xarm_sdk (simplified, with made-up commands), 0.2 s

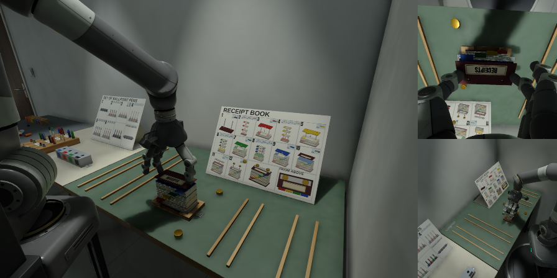R 279 -275 128, 5 -2 -100, 48 88 1, 98, tips 0 -62 176, 30 95 177, 0 59 178, -30 108 170. Base. Camera -286 -436 449, 93 7 -35, 7 -100 -3
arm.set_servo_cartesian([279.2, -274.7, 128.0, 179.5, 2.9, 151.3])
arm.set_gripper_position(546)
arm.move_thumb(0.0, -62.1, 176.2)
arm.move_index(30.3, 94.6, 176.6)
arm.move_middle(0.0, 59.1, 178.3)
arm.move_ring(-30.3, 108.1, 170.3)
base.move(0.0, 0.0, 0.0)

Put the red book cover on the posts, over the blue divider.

arm.set_servo_cartesian([279.2, -274.7, 122.9, 179.5, 2.9, 151.3])
arm.set_gripper_position(462)
arm.move_thumb(0.0, -47.8, 175.8)
arm.move_index(30.3, 94.4, 176.7)
arm.move_middle(0.0, 38.1, 177.0)
arm.move_ring(-30.3, 108.9, 169.7)
base.move(0.1, 0.0, 0.0)
